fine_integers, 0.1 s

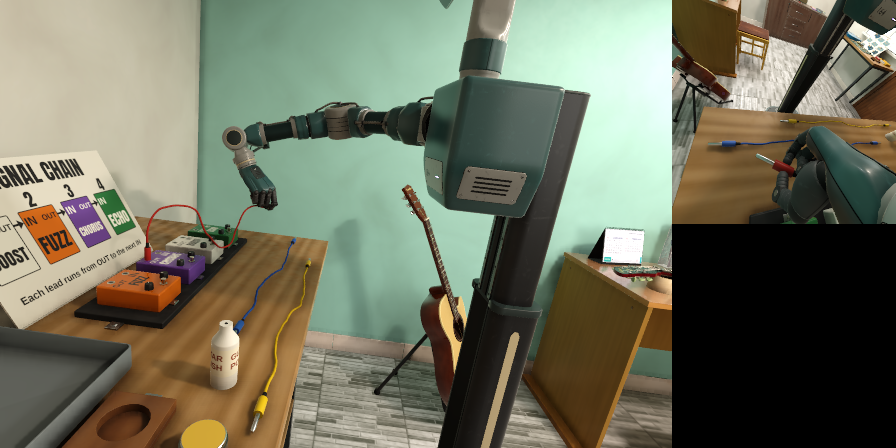R 507 -383 127, 0 -25 -97, -83 54 -14, 2, tips 18 35 106, 18 59 107, 7 45 62, -11 43 56, -22 42 51. Base. Camera 290 716 399, -1 -97 -26, -99 -2 12
50721,-38285,12691,14131,-26594,3345,167,1830,3526,10561,1837,5907,10676,655,4480,6215,-1052,4302,5614,-2226,4157,5066,0,0,0

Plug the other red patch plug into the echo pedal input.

54267,-37987,15792,13071,-29168,3243,0,1925,4017,10359,1940,5390,10430,653,4481,6206,-1070,4318,5603,-2192,4158,5052,0,0,1
